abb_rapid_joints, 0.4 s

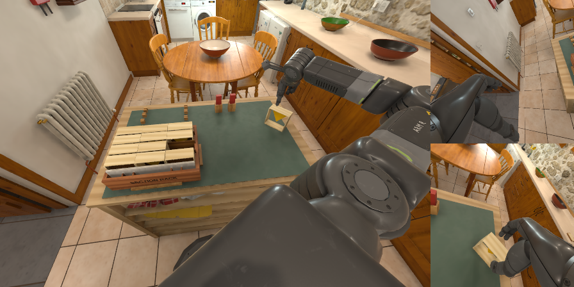R joints 96 98 -96 99 55 -73 67, 351 -649 195, 0 0 -100, 48 -87 1, 55, tips 15 12 124, 23 82 125, 6 82 125, -10 40 66, -22 39 59. L joints -14 128 36 75 118 -76 9, 457 428 531, 0 0 -100, -100 0 0, 96, tips 15 12 123, 21 -106 124, 4 -106 125, -13 -107 122, -28 -104 102. Torso joints 366. Base. Head -38 50. Camera 52 -48 603, 50 -39 -77, -61 -79 0
T_ROB_R: MoveAbsJ [95.6,98.2,-95.9,99.4,55.1,-73.2,67.5], vmax, fine, tool0;
T_ROB_R: g_MoveTo 55.0;
T_ROB_R: Set_thumb [15.0,11.6,124.3];
T_ROB_R: Set_index [23.4,81.5,125.4];
T_ROB_R: Set_middle [6.2,81.5,125.0];
T_ROB_R: Set_ring [-9.9,40.1,65.8];
T_ROB_R: Set_little [-21.7,38.9,59.1];
T_ROB_L: MoveAbsJ [-14.4,128.2,36.1,75.2,118.5,-76.4,9.1], vmax, fine, tool0;
T_ROB_L: g_MoveTo 96.0;
T_ROB_L: Set_thumb [15.0,12.0,123.1];
T_ROB_L: Set_index [21.1,-105.7,124.2];
T_ROB_L: Set_middle [4.0,-106.2,125.3];
T_ROB_L: Set_ring [-12.6,-106.9,121.5];
T_ROB_L: Set_little [-28.1,-104.4,102.2];
Set_torso [366.0];
Set_base [0.0,0.0,0.0];
Set_head [-37.8,50.2];

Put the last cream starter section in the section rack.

T_ROB_R: MoveAbsJ [90.9,94.7,-99.5,90.6,52.2,-72.9,82.2], vmax, fine, tool0;
T_ROB_R: g_MoveTo 55.3;
T_ROB_R: Set_thumb [15.1,11.1,124.3];
T_ROB_R: Set_index [23.4,81.7,125.4];
T_ROB_R: Set_middle [6.2,81.6,125.0];
T_ROB_R: Set_ring [-10.0,40.1,65.9];
T_ROB_R: Set_little [-21.2,38.3,58.2];
Set_base [0.1,0.0,0.0];
Set_head [-37.9,50.1];
